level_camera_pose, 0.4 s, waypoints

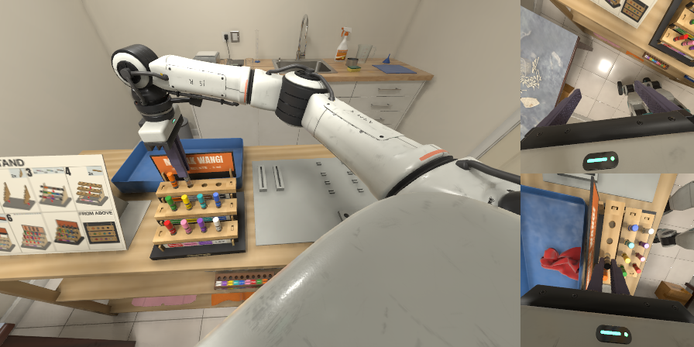R -220 344 358, 0 100 0, 8 0 -100, 15. L -450 233 -33, 0 100 0, 80 0 60, 128. Base. Head -37 45. Camera 557, 0 71 71, 100 0 0
R445586339500600500508500400015 L387558242500600500580500560128 B500500500 E500500

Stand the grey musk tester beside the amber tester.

R445587339500600500508500400000
